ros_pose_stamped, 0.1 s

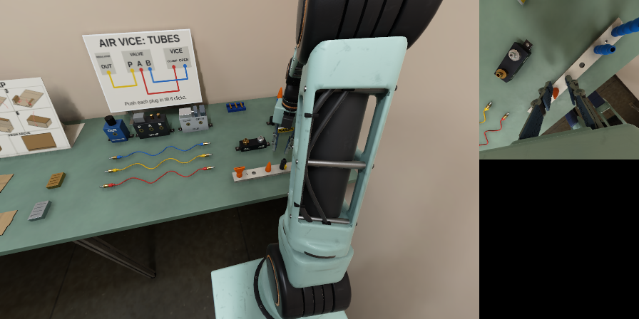R 448 -150 108, 1 1 -100, -54 -84 -1, 34. Base. Camera -3 117 599, 65 -15 -75, -23 -97 0
pose: {position: {x: 0.4477, y: -0.1499, z: 0.1080}, orientation: {x: -0.960, y: 0.281, z: -0.002, w: 0.006}}
gripper: {position: 0.0338}
base: {forward: 0.0000, left: 0.0000, turn_left: 0.000}

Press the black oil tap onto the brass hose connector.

pose: {position: {x: 0.4317, y: -0.1542, z: 0.1097}, orientation: {x: -0.993, y: 0.121, z: -0.001, w: 0.002}}
base: {forward: 0.0001, left: 0.0000, turn_left: 0.000}
